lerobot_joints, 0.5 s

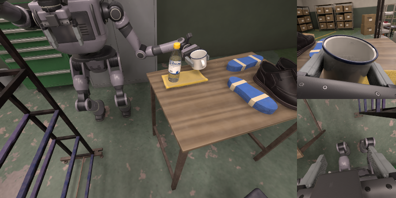R joints 118 -4 -89 69 -63 98 -104, 399 60 1005, 0 0 -100, 0 -100 0, 94. L joints -2 23 69 89 84 -58 101, 360 681 823, 98 20 -6, 18 -95 -25, 83. Torso joints 245. Camera 1018 329 1238, -70 6 -71, 13 99 -5
{"right_j1.pos": 118.1, "right_j2.pos": -4.0, "right_j3.pos": -89.5, "right_j4.pos": 69.4, "right_j5.pos": -63.1, "right_j6.pos": 98.2, "right_j7.pos": -104.5, "right_grip.pos": 100, "left_j1.pos": -1.8, "left_j2.pos": 22.6, "left_j3.pos": 68.6, "left_j4.pos": 89.3, "left_j5.pos": 83.6, "left_j6.pos": -58.3, "left_j7.pos": 100.8, "left_grip.pos": 88, "t1.pos": 245.0}

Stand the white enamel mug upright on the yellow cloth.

{"right_j1.pos": 118.1, "right_j2.pos": -4.0, "right_j3.pos": -89.5, "right_j4.pos": 69.4, "right_j5.pos": -63.1, "right_j6.pos": 98.1, "right_j7.pos": -104.4, "right_grip.pos": 100, "left_j1.pos": 0.4, "left_j2.pos": 18.3, "left_j3.pos": 65.5, "left_j4.pos": 88.4, "left_j5.pos": 80.7, "left_j6.pos": -55.7, "left_j7.pos": 111.6, "left_grip.pos": 77, "t1.pos": 245.1}
